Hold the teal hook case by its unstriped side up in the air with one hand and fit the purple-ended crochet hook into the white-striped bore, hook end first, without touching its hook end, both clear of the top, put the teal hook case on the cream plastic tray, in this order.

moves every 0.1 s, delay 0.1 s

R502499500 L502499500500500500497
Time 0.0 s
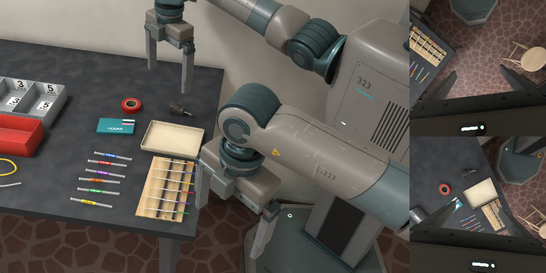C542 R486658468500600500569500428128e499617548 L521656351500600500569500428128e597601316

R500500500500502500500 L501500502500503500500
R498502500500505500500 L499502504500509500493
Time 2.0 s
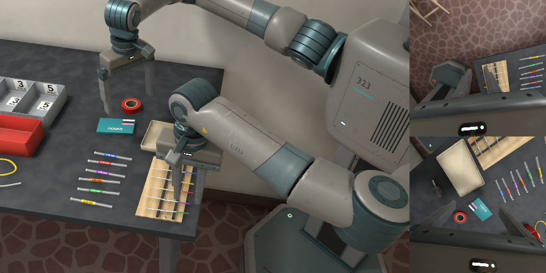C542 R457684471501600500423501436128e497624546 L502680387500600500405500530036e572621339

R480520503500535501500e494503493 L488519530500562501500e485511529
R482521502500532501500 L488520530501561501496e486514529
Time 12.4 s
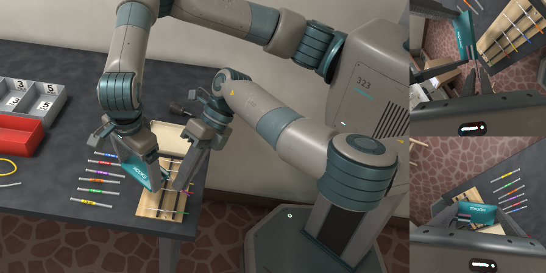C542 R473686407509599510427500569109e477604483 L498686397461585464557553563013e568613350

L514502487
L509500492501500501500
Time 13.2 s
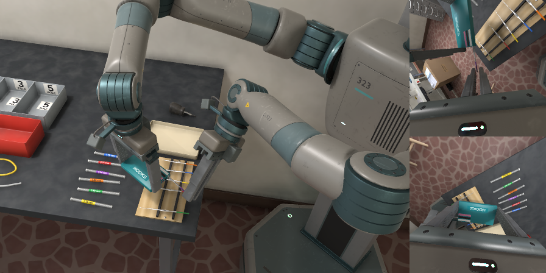C542 R473686407509599510427500569109e477604483 L503687392459584466555553564002e571614342

hold
hold
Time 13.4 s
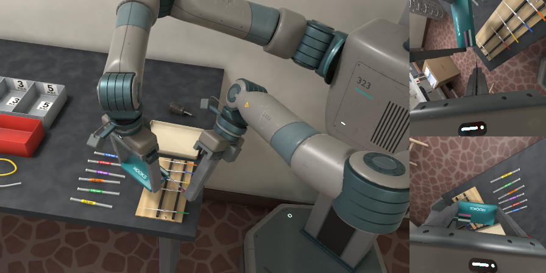C542 R473686407509599510427500569109e477604483 L503687392459584465555553565001e571614342

L500497502499500499500
L497496504497500497500
L492494510496500496500
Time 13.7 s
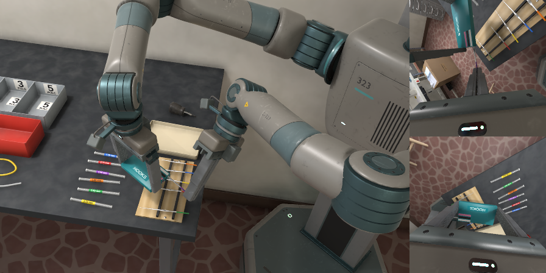C542 R473686406509599510427500569109e477604483 L503687392459584465555553564001e571614343

L487494515495501495500
L483495520
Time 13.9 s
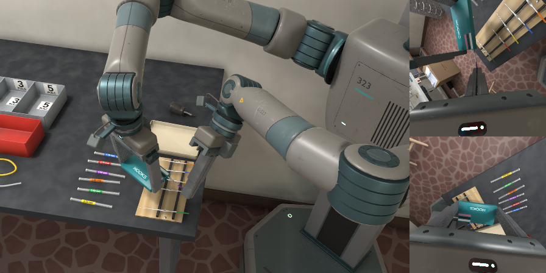C542 R473686406509599510427500569109e477604483 L501686393462585463557553563001e570613346

L481496521
L484498518499500500500
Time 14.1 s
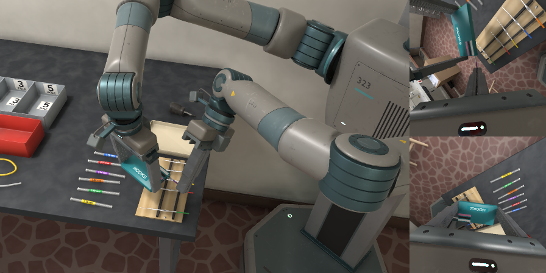C542 R473686407509599510427500569109e477604483 L498685397464585462558553562001e567612351

L488498514
L493499509
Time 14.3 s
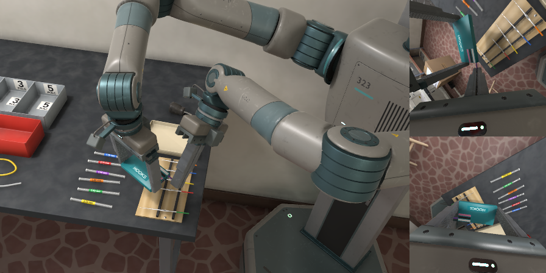C542 R473686407509599510427500569109e477604483 L495685400464585461558553562001e566613355

L496499506
hold
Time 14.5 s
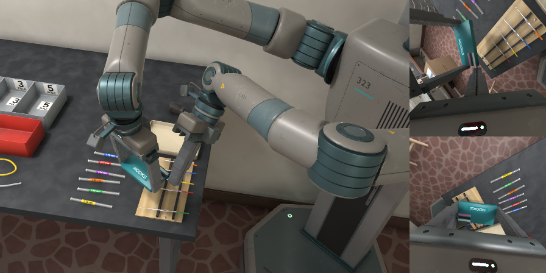C542 R473686407509599510427500569109e477604483 L493685401464585461558553561001e565613358

hold
hold
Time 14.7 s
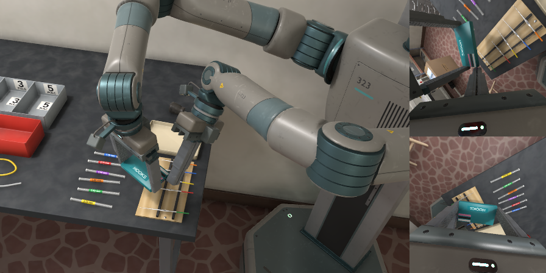C542 R473686407509599510427500568109e477604483 L493685401464585461558553561001e564613358

L501499500500500500515
hold
hold
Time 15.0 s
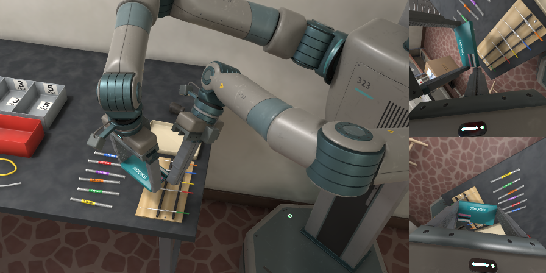C542 R473686407509599510427500568109e477604483 L493685401464585461558553561013e564613358

hold
hold
L506498496
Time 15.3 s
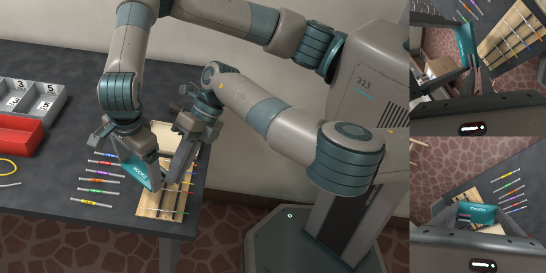C542 R473686407509599510427500569109e477604483 L493685401464585461558553561016e564613359

L511498490
R502499501 L520496480
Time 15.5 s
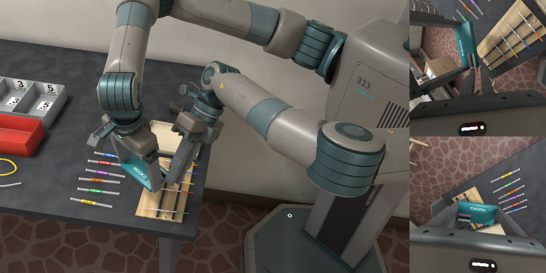C542 R473686407509599510427500569109e477604483 L493685401464585461558553561016e564613358

R503499503500499500500 L528493471500500500519
R505501511500497500500 L535488464
